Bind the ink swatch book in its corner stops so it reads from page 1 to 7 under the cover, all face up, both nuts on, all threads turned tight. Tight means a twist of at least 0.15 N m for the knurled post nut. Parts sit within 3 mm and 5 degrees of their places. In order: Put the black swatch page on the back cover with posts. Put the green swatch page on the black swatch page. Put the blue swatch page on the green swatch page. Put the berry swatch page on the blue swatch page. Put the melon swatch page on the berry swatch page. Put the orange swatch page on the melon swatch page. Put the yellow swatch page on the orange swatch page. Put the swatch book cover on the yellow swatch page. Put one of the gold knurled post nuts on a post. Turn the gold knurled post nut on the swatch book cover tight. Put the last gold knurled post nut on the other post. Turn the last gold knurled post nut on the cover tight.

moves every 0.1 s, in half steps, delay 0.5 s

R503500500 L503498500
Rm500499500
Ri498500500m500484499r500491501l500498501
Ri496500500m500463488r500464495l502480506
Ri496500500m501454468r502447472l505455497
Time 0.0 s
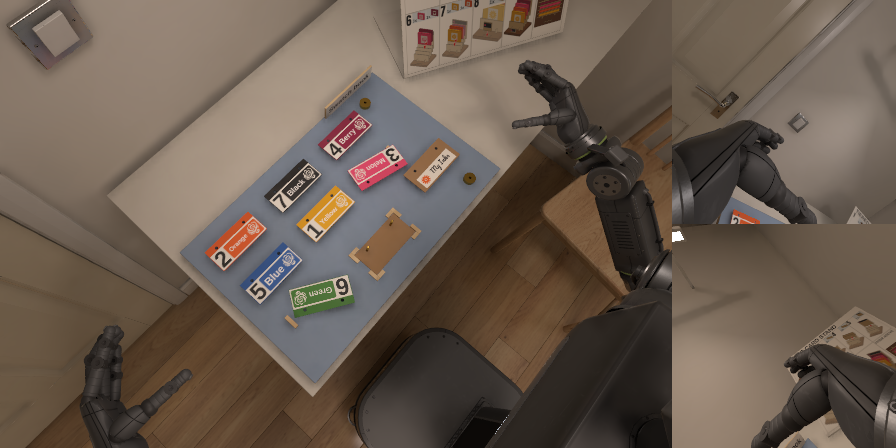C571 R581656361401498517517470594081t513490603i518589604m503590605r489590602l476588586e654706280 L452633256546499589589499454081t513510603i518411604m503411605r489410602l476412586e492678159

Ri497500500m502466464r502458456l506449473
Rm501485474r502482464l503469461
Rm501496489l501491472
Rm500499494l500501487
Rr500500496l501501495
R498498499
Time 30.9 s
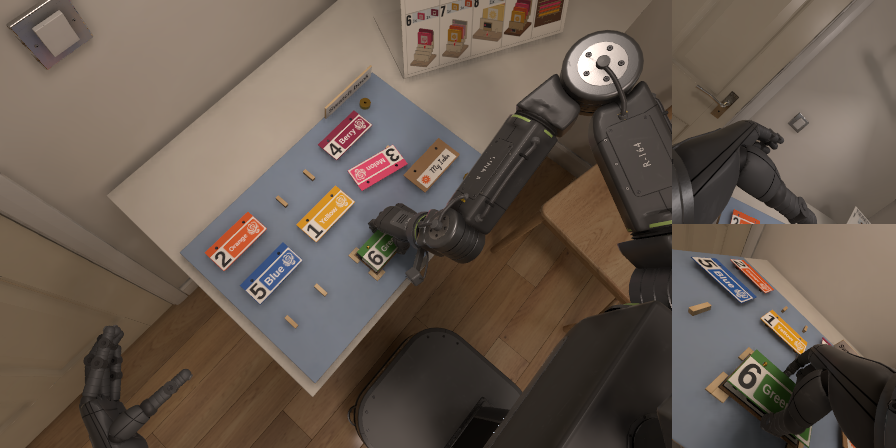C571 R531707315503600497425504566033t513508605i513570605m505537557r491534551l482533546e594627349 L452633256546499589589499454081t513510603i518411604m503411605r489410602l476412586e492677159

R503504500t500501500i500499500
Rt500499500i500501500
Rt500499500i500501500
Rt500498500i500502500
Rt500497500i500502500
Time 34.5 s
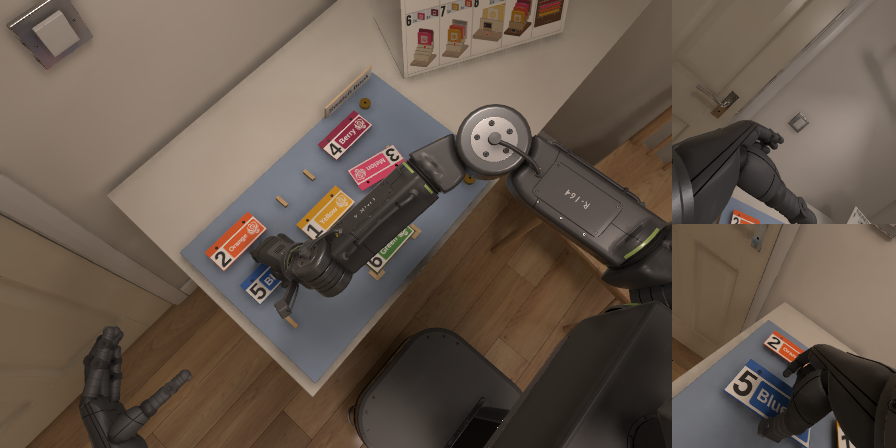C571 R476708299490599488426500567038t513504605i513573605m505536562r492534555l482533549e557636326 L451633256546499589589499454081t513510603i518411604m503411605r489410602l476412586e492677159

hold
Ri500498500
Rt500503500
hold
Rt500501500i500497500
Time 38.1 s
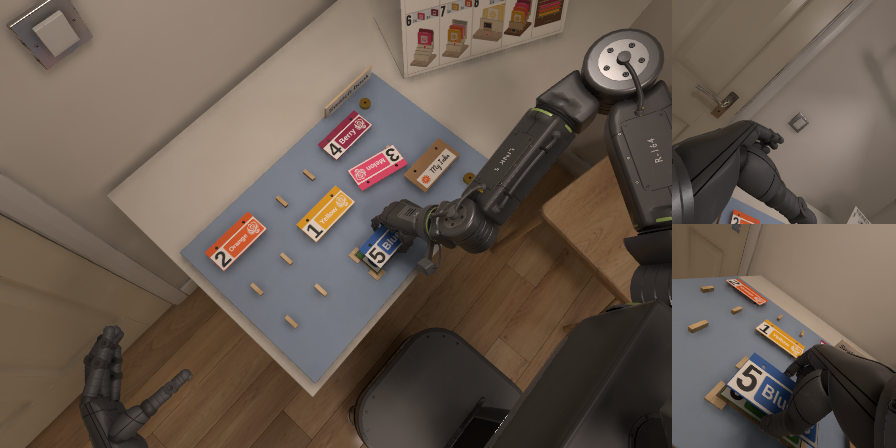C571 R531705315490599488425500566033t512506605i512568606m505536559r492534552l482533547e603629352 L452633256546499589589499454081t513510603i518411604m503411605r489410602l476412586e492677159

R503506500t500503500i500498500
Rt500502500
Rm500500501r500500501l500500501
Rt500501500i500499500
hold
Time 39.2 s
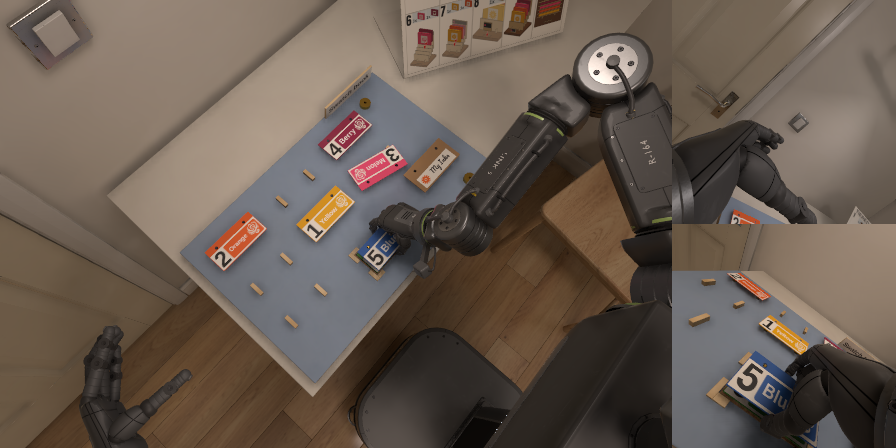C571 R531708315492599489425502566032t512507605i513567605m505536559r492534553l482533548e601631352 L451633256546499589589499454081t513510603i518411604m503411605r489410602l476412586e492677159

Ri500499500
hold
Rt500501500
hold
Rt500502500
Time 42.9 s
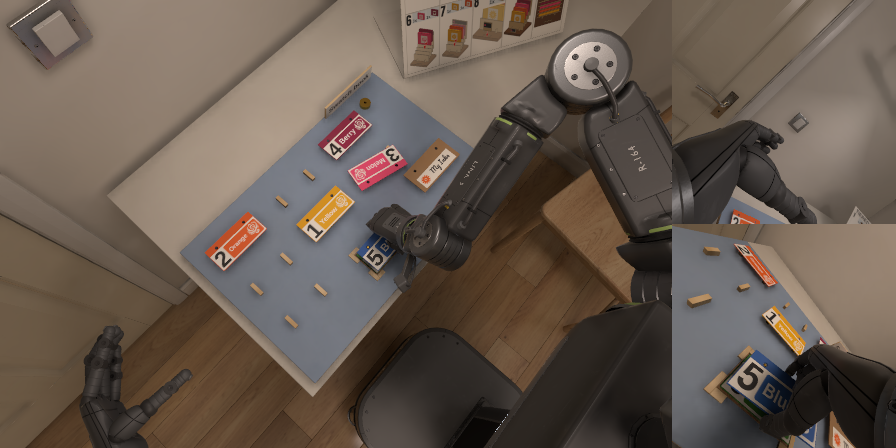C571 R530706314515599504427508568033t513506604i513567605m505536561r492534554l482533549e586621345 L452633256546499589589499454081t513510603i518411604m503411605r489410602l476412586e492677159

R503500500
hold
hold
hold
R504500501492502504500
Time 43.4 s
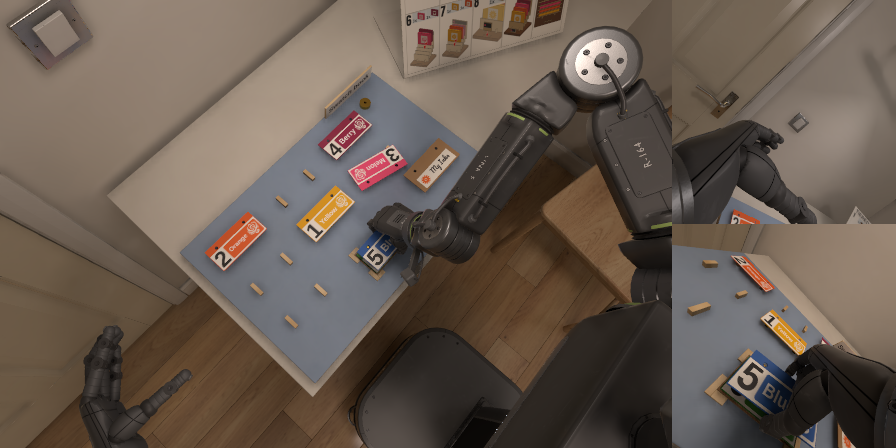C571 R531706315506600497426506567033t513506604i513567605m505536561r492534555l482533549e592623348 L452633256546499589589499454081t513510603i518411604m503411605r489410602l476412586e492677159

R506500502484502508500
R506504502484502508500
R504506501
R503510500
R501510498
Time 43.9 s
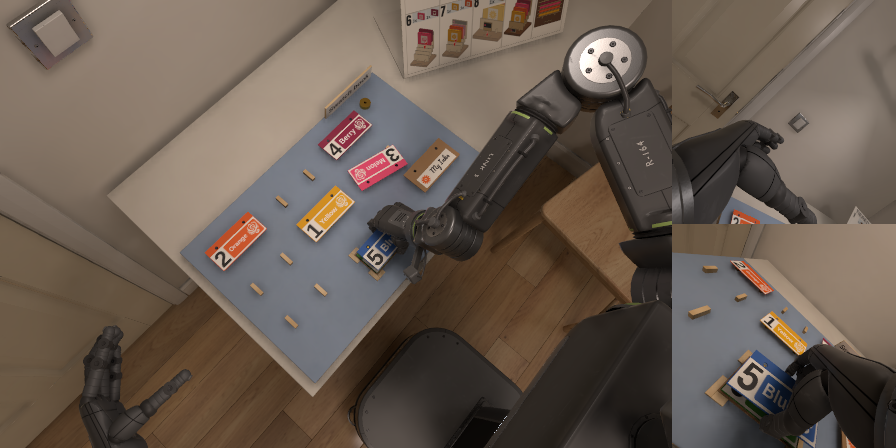C571 R530706315504600495425506566033t513506604i513567605m505536561r492534555l482533549e593624348 L451633256546499589589499454081t513510603i518411604m503411605r489410602l476412586e492677159

R503508500
R503504500
hold
hold
R502504501499500502500
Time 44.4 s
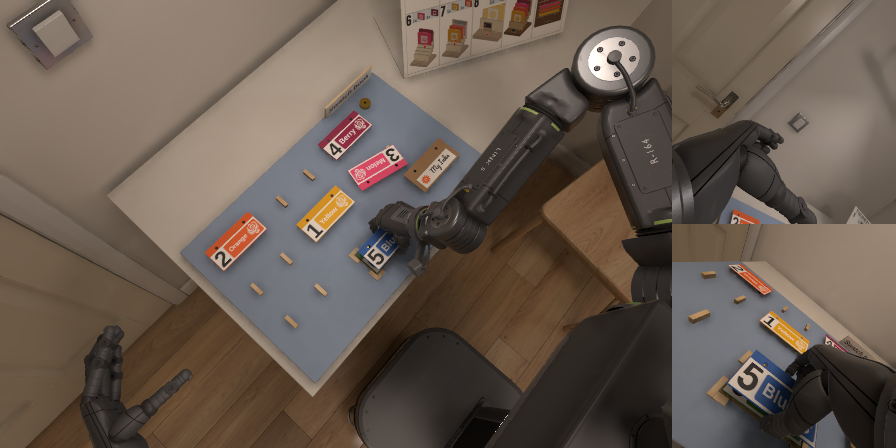C571 R531707315500599488426508567033t513506604i513567605m505536561r492534555l482533549e597626350 L452633256546499589589499454081t513510603i518411604m503411605r489410602l476412586e492677159

R502510501
R502514501
R502516501499500502500
R503514500
hold
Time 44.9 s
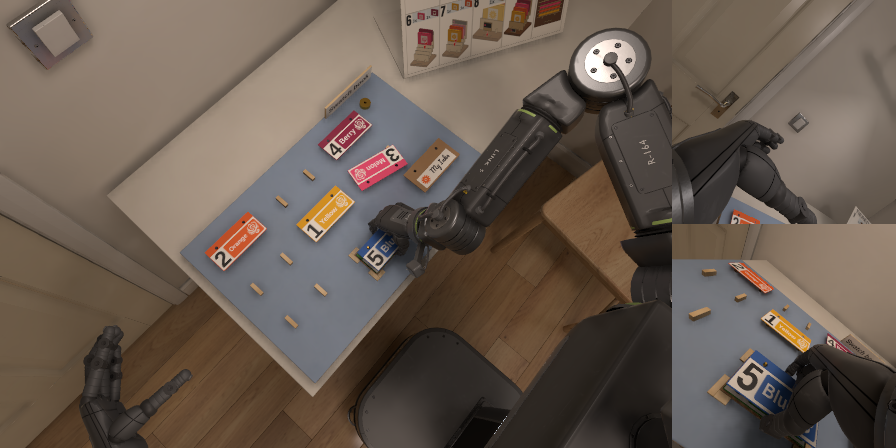C571 R531709315500599488426508567033t513506604i513567605m505536561r492534555l482533549e597627350 L452633256546499589589499454081t513510603i518411604m503411605r489410602l476412586e492677159

Rt500501500e502512501
Rt500499500i500499500
Ri501500500
Rt500498500i500501500
Rt500497500i500502500
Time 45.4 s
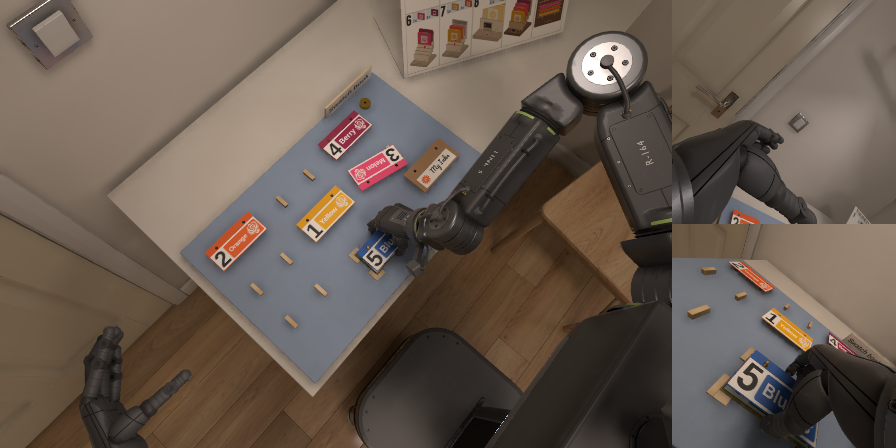C571 R531711315499599487426508567033t513506604i513568605m505536561r492534555l482533549e597629351 L452633256546499589589499454081t513510603i518411604m503411605r489410602l476412586e492677159

R503506500t500496500i500504501
Ri500505501
Rt501500500
Rt500501500i500506500
hold
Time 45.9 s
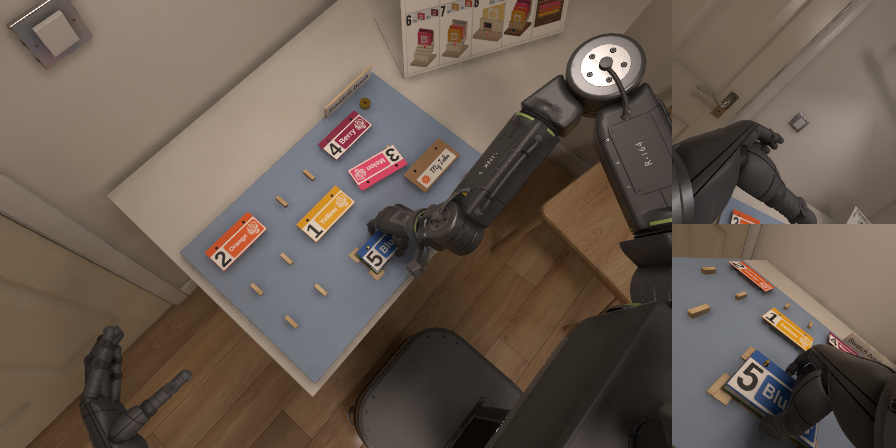C571 R531711315498599487426507567035t513505604i513569604m505536561r492534555l482533549e598630351 L452633256546499589589499454081t513510603i518411604m503411605r489410602l476412586e492677159

Ri501507500
hold
Ri500508500
Ri500508500
hold
Ri500508500
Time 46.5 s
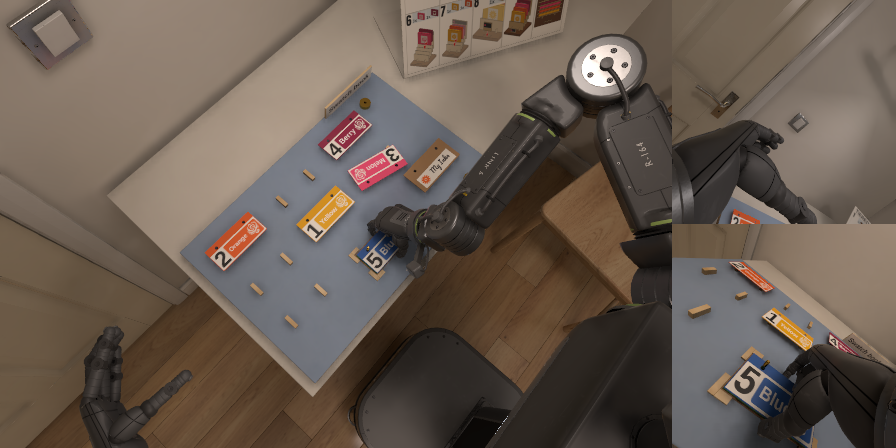C571 R531711315498599487426507567038t513503604i513569605m505536561r492534555l482533549e598630351 L452633256546499589589499454081t513510603i518411604m503411605r489410602l476412586e492677159

hold
R502504501t500499500i500509500
R502486504i500513499m500500501l500500501
R500464510498500499500t500499500i500513499
R492440530i500505499r500500501
R487428553500500503500i500495501
R477438583499500504500i500493501e547462501
R468456607500500507500e544476501
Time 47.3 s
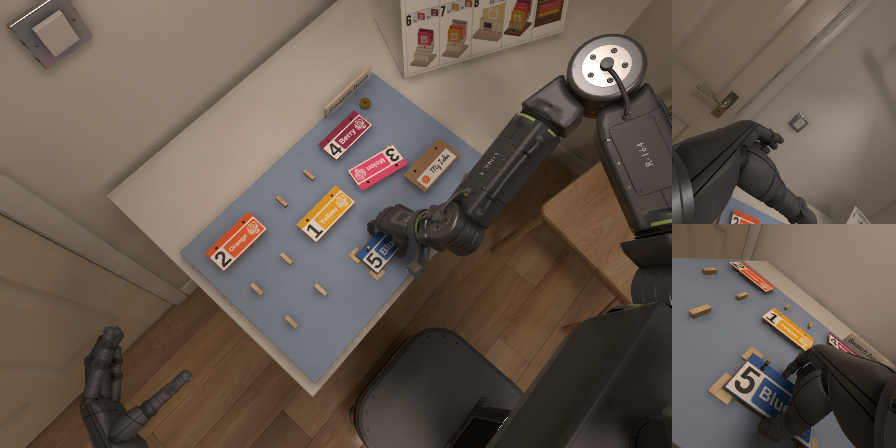C571 R531711315498599487426507567040t513502604i513574605m505536561r492534555l482533549e598630351 L452633256546499589589499454081t513510603i518411604m503411605r489410602l476412586e492677159

R465476622500500507500e539504505
R463488628501500508500e532522507
R463496628501500508500
R464500629501500508500
R463500628501500508500
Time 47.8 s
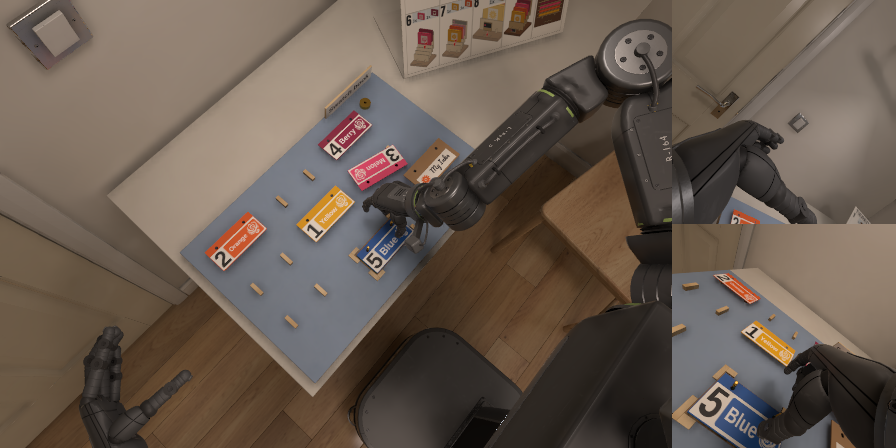C571 R528700324497599487426507566043t513501604i513578605m505536562r492534556l482533550e604624351 L452633256546499589589499454081t513510603i518411604m503411605r489410602l476412586e492677159

R463504628501502508500
R465512622e468514498
R469522610501502506500
R477534583
R484540553502500504500
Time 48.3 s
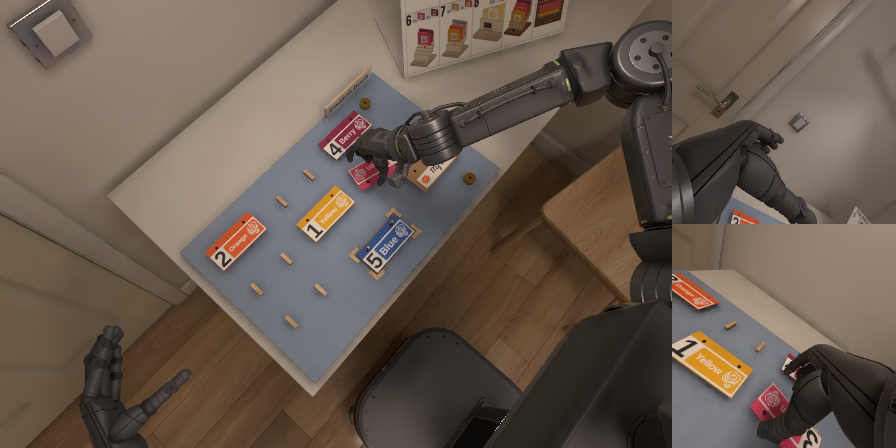C571 R519698350493599486425504566043t513501604i513577605m505536562r492534556l482533550e610626352 L452633256546499589589499454081t513510603i518411604m503411605r489410602l476412586e492677159

R492534527
R498520509
hold
hold
hold
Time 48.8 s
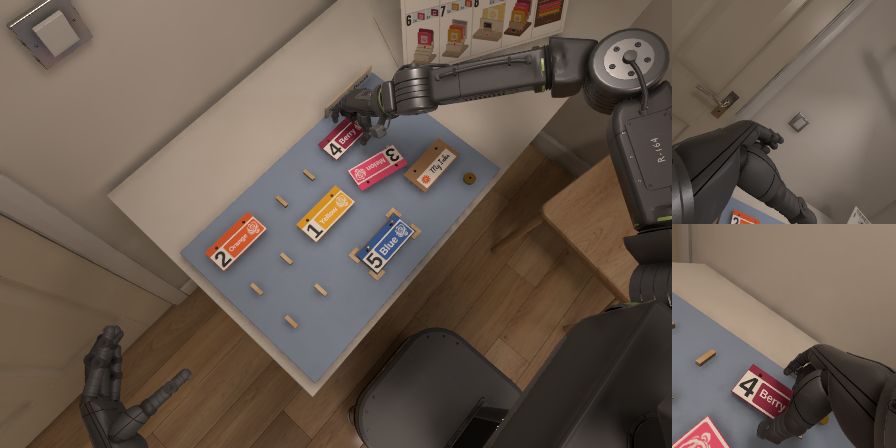C571 R512702372489598486425501567043t513501604i513577605m505536562r492534556l482533550e605629352 L451633256546499589589499454081t513510603i518411604m503411605r489410602l476412586e492677159

hold
hold
R501500498
hold
hold
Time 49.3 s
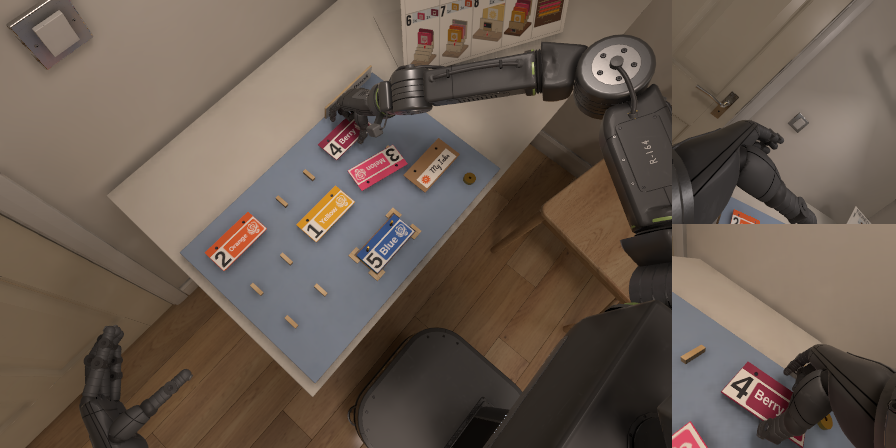C571 R512705374488598487425500567043t513501604i513577605m505536562r492534556l482533550e603632352 L452633256546499589589499454081t513510603i518411604m503411605r489410602l476412586e492677159

R500512497t500502500i500498500
R500524497t500505500i500495500m500500499r500500498l500500499
R500532497t500502500i500498500m500500501r500499500l500500501
R500530497t500499500m500500501l500500501
R500520500t500498500i500502500r500500501
Rt500499500i500501500
hold
Rt500502500i500498500
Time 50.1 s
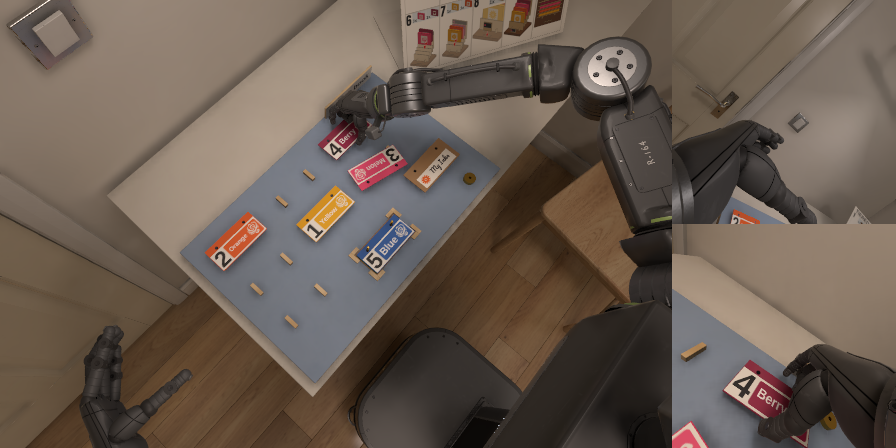C571 R511708374488598487425500567038t513504604i513574605m505536562r492534555l482533549e602633352 L452633256546499589589499454081t513510603i518411604m503411605r489410602l476412586e492677159

Rt500505500i500495500
hold
Rt500504500i500496500
Rt500503500i500496500m500500499r500500499l500500499
Rt500503500i500496500m500500498r500500498l500500498
R502496497t500504500i500495500m500500497r500500497
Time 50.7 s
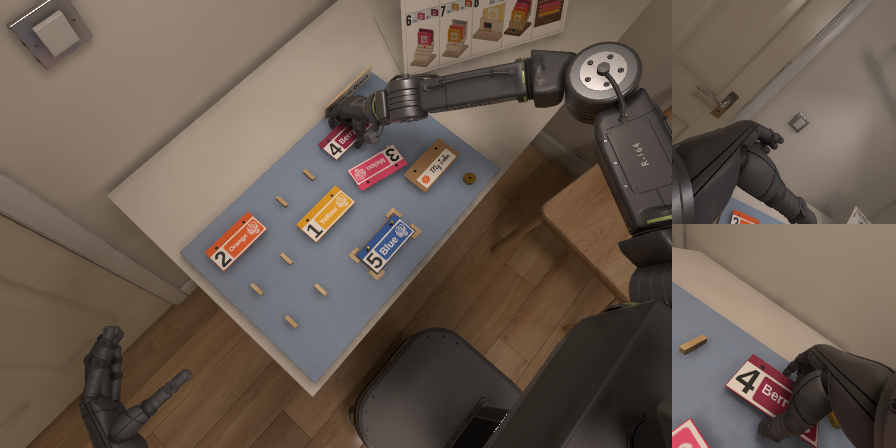C571 R511711374488598487425500567040t513503604i513575605m505536563r492534556l482533551e601636352 L452633256546499589589499454081t513510603i518411604m503411605r489410602l476412586e492677159

R502482497t500505500l501500498
R505462494m500500497r500500498l501500498e507480500
R511442476r500501498e520462500
R519430452l500501499
R529438419
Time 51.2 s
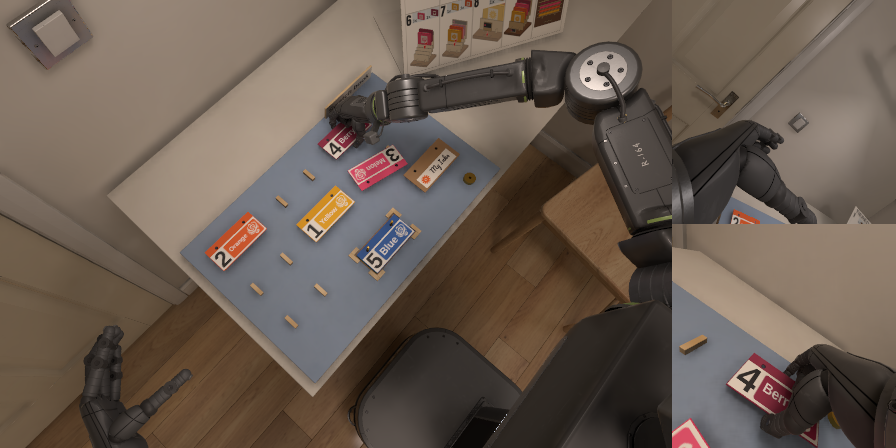C571 R511711374488598487425500567033t513508605i513570605m505536562r492534555l482533550e601636352 L452633256546499589589499454081t513510603i518411604m503411605r489410602l476412586e492677159

R537452392
R544472377
R547486370e532492502
R547496367e522496501
R546500364e507500500
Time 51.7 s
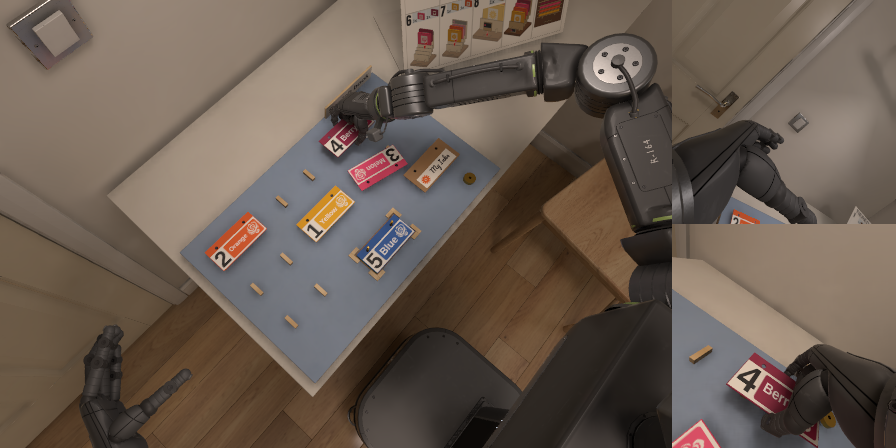C571 R512704371488598487425500567032t512508605i513569605m505536558r492534551l482533547e604631352 L451633256546499589589499454081t513510603i518411604m503411605r489410602l476412586e492677159

R546502364e497504500
R547504367e487508500
R543514374e474514501
R541524388e463518499
R530538415
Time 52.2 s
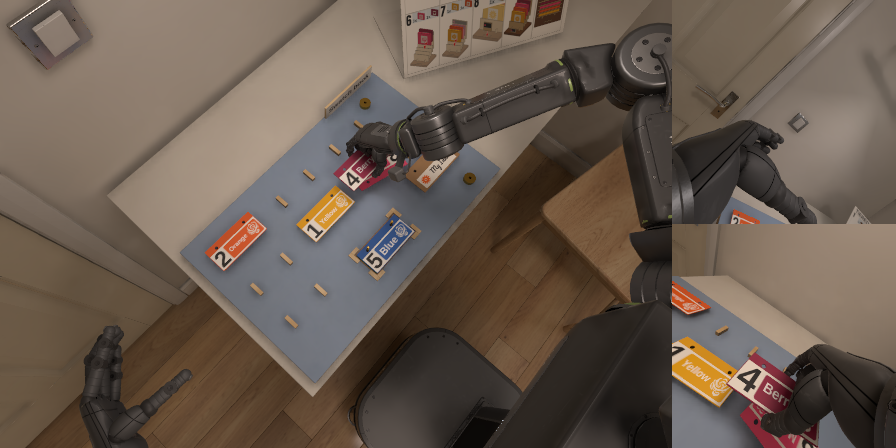C571 R520697348488598487426499567032t512508605i513569605m505536558r492535551l482534547e612627353 L452633256546499589589499454081t513510603i518411604m503411605r489410602l476412586e492677159

R521542446
R511534473
hold
hold
hold
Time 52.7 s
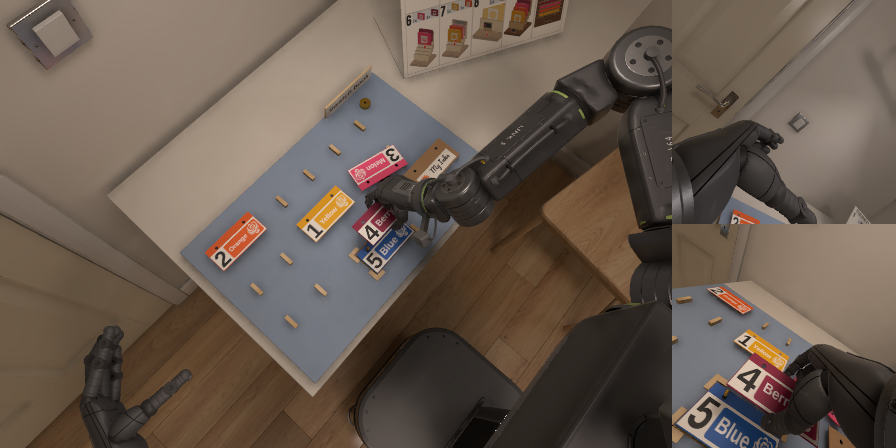C571 R529699322488598487426499567032t512508605i513569605m505536558r492535551l482534547e610629353 L452633256546499589589499454081t513510603i518411604m503411605r489410602l476412586e492677159

hold
R502502497497498498500
R502504497496498495500
R502508497
R501510498
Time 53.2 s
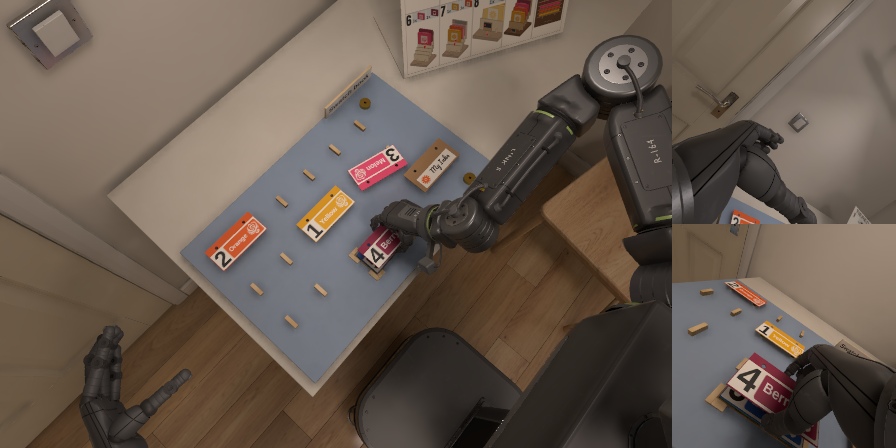C571 R531705315488598487425500567032t512508605i513569605m505536558r492535551l482534547e606633353 L452633256546499589589499454081t513510603i518411604m503411605r489410602l476412586e492677159

R503512500
R502512501
hold
R502504501
hold
hold
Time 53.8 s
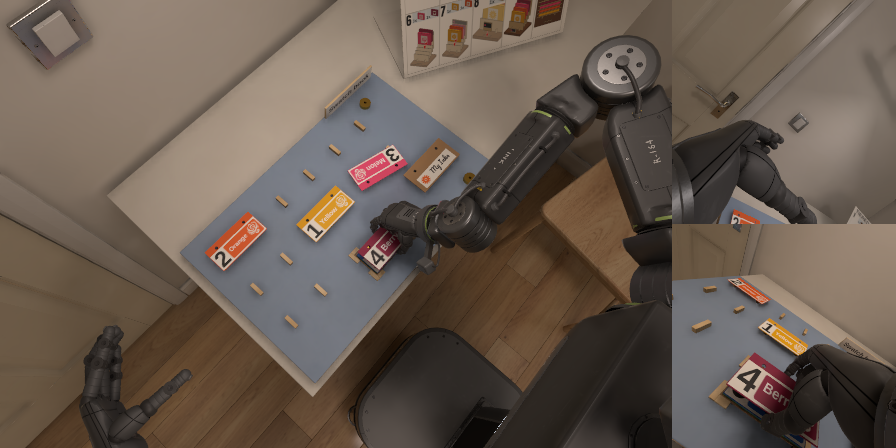C571 R531706314491598485425503566032t512508605i513569605m505536558r492535551l482534547e605633352 L451633256546499589589499454081t513510603i518411604m503411605r489410602l476412586e492677159

hold
R503504500503500500500
R503508500506500499500
R501512498
R501514498
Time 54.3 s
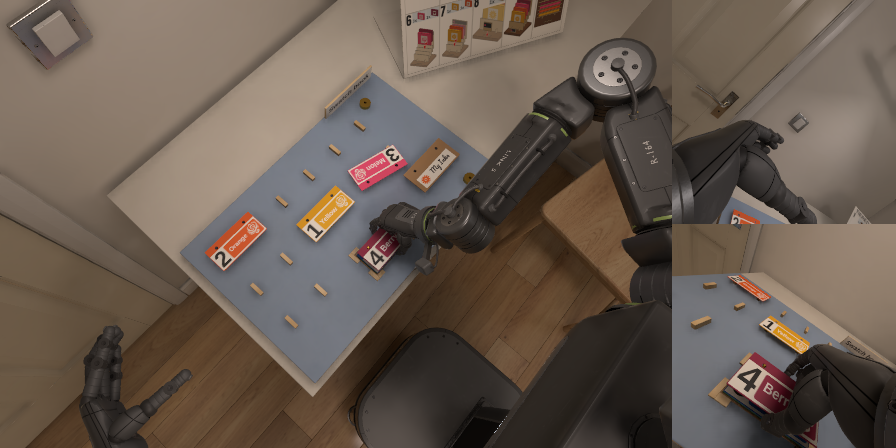C571 R531708314491598485425503566032t512508605i513569605m505536558r492535551l482534547e605635353 L452633256546499589589499454081t513510603i518411604m503411605r489410602l476412586e492677159

R501512498
R503508500t500504500
Rt500501500i500499500
Rt500499500i500501500
Rt500499500i500501500
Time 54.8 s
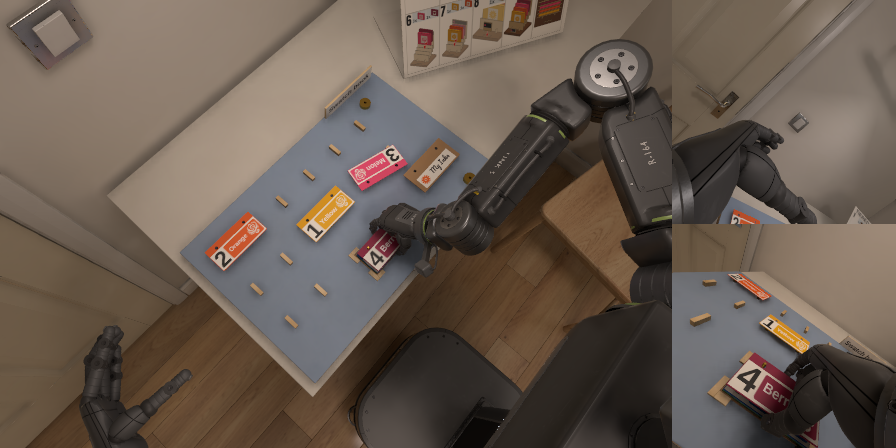C571 R531709314491599487425502566032t512508605i513569605m505536558r492535551l482534547e604635352 L452633256546499589589499454081t513510603i518411604m503411605r489410602l476412586e492677159

Rt500498500i500501500
Rt500498500i500502500
Rt500497500i500503500
Rt500498500i500503500
R503496500t500498500i500503500m500500502r500500502l500500501
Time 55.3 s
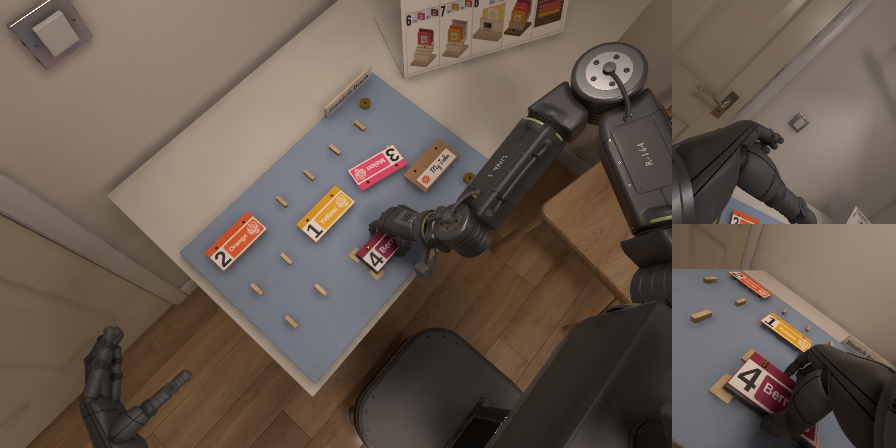C571 R531711314491599487425502566034t513507604i512571605m505536558r492535551l482534547e603636352 L452633256546499589589499454081t513510603i518411604m503411605r489410602l476412586e492677159

R503480502501502498500t500498500i500503500m500500503r500499502
R503458510502504497500m500500504r500499503l500500501e506468499
R500440533506508495500l500500501e510448497
R497436560510512493500r500500502l500500501e520444497
R493446588515518487500l500500501
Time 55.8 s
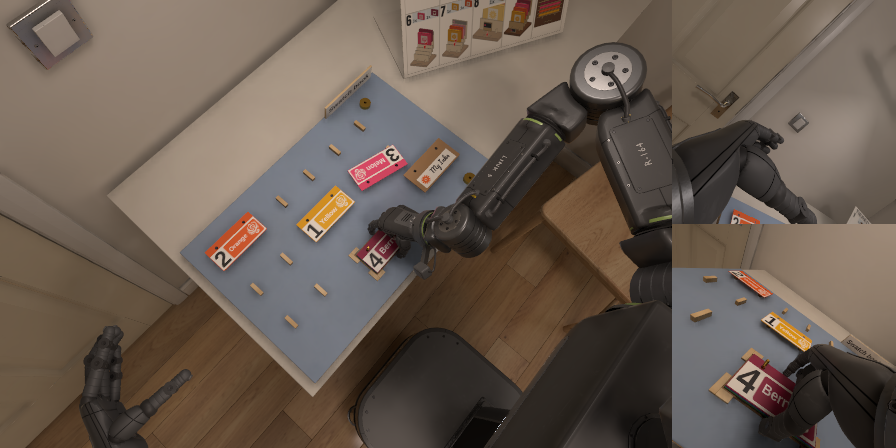C571 R531711314491599487425502566039t512504605i512574605m505536558r492535551l482534547e603637352 L452633256546499589589499454081t513510603i518411604m503411605r489410602l476412586e492677159

R492464610518522483500l500499502
R490480621520524480500
R491494627520524480500
R493508621519522482500e482492497
R493518611518520483500
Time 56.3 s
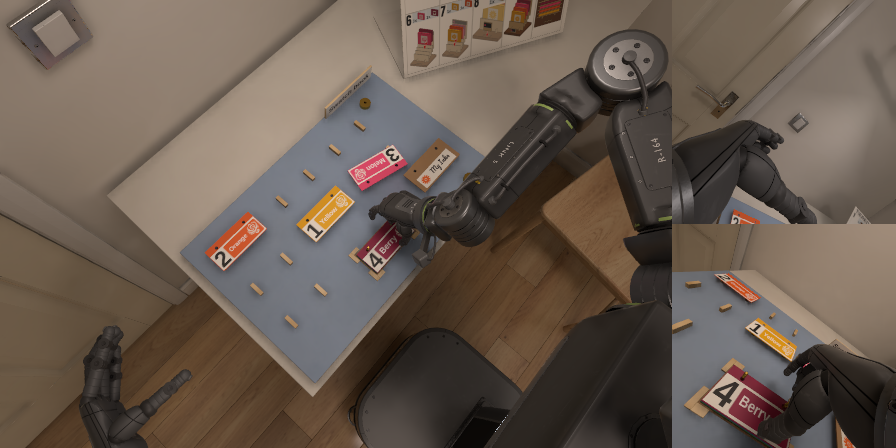C571 R531702321494599492428501569042t512502604i512577605m505536562r492534555l482534548e605630352 L452633256546499589589499454081t513510603i518411604m503411605r489410602l476412586e492677159

R495530585514514488500
R497538556509510492500
R501532528
R503518512
hold
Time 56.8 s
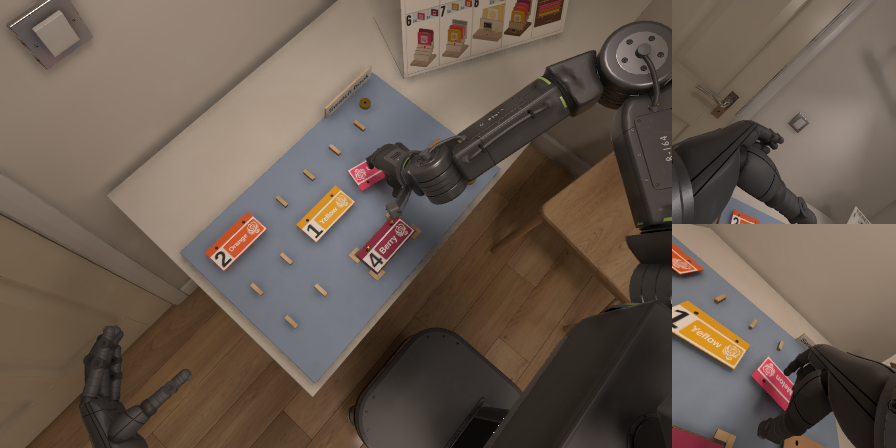C571 R529700345507600504440501580042t512502604i512577605m505536562r492534555l482533550e605625351 L451633256546499589589499454081t513510603i518411604m503411605r489410602l476412586e492677159

hold
hold
hold
R500514500t500502500i500498500
R497526500t500504500i500495500m500500498r500500499l501500498
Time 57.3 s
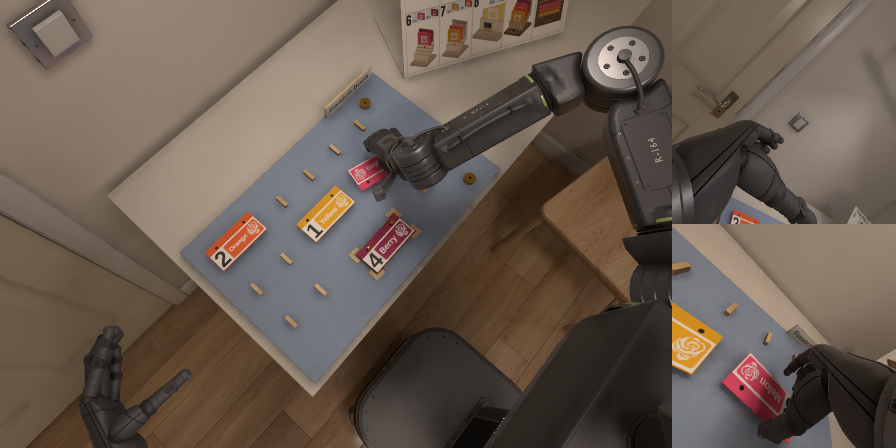C571 R528705355512599508445500584042t512502604i512577605m505536562r492534555l482533550e602628351 L451633256546499589589499454081t513510603i518411604m503411605r489410602l476412586e492677159

R497534500t500501500i500499500m500500501r499500500l501500500
R499530502500500500500m500500501
R502520501r500500501l500500501
R503508500
hold
Rt500502500i500498500
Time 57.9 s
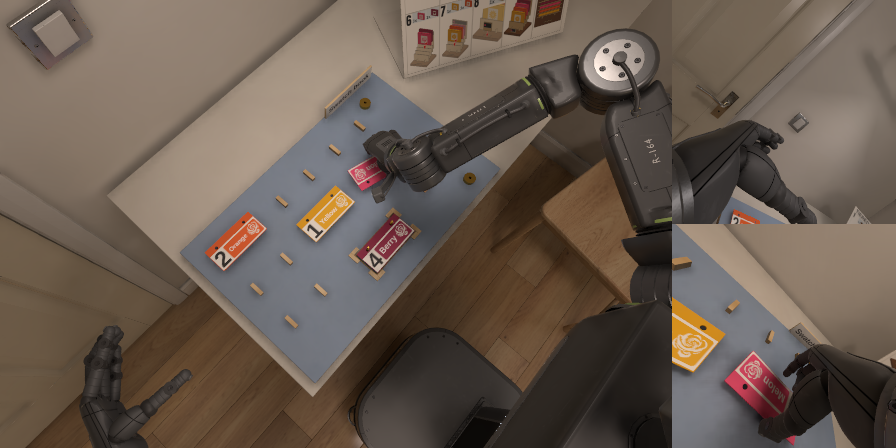C571 R528708355512599508445500584038t512504604i512574605m505536561r492534555l482533549e601629351 L452633256546499589589499454081t513510603i518411604m503411605r489410602l476412586e492677159

Rt500504500i500496500
Rt500504500i500496500
Rt500504500i500496500
Ri500497500m500500499r500500499
Rt500504500i500496500m500500498r500500498l500500498
R503496500i501495500m500500497r500500497
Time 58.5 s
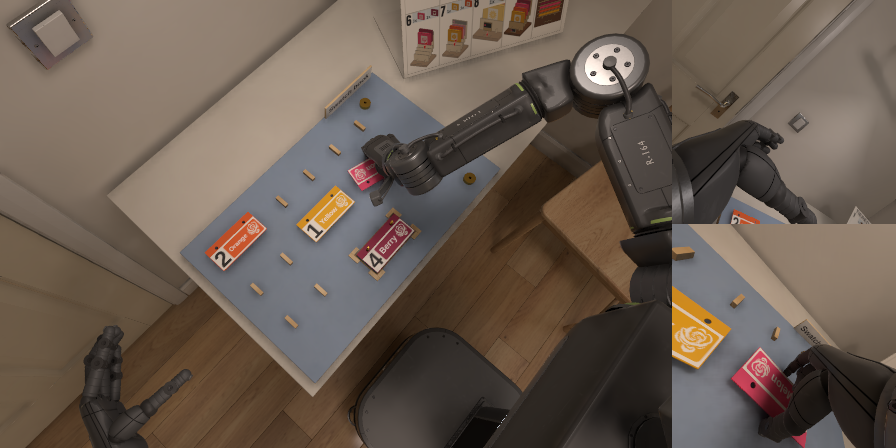C571 R528711355512599508445500584040t512503604i512575605m505536563r492534556l482533550e600631351 L452633256546499589589499454081t513510603i518411604m503411605r489410602l476412586e492677159

R501484498500498500500t501504500l500500498e501484498
R502468497500494500500t501505500m500500498r500500498l500500498
R502458494500480500500i500496500m500500498r500501498
R505458491500466500500t500505500l500501499
R505464486500454500500e550498508
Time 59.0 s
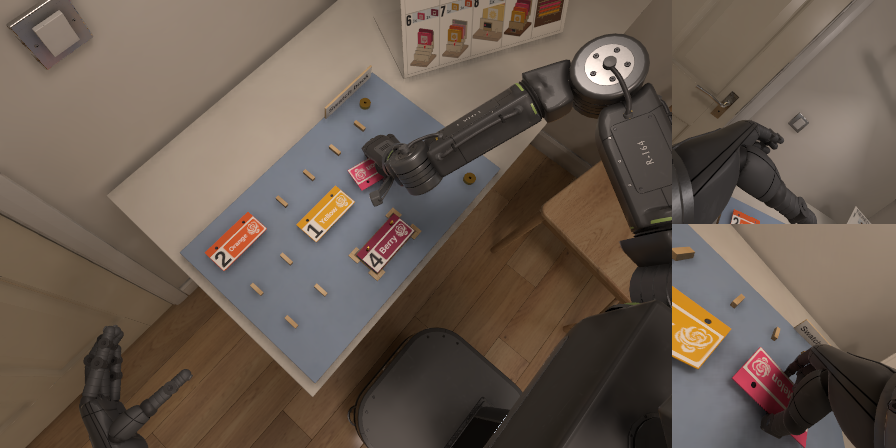C571 R528711355512599508445500584033t512508605i512570605m505536561r492534554l482533549e600631351 L452633256546499589589499454081t513510603i518411604m503411605r489410602l476412586e492677159

R505470484500450500500e550506508
R505474481500450500500e548506507
R505478481500450500500e540498503
R503480480500448500500e533490500
R504484478500448500500
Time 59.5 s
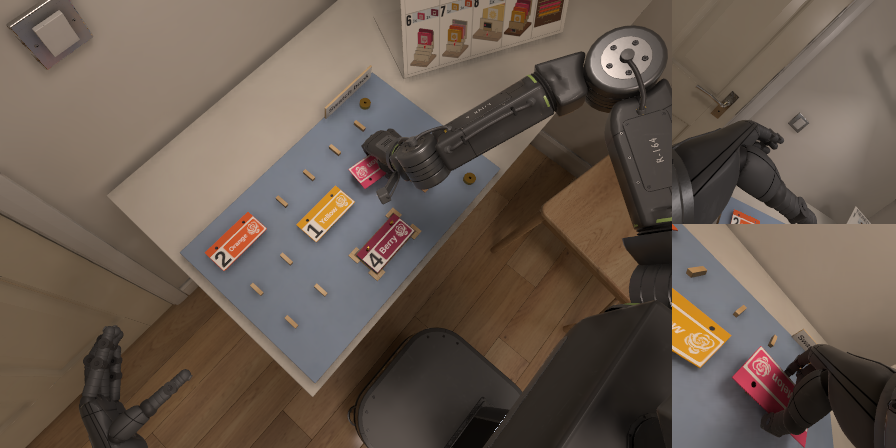C571 R528705354511599510435500576032t513508605i513570605m505536558r492534551l482533547e603627351 L451633256546499589589499454081t513510603i518411604m503411605r489410602l476412586e492677159

R504486478499448502500
R506488479499450502500e534510501
R506490479499450502500e532512502
R506492479500450500500
R504492478500450500500
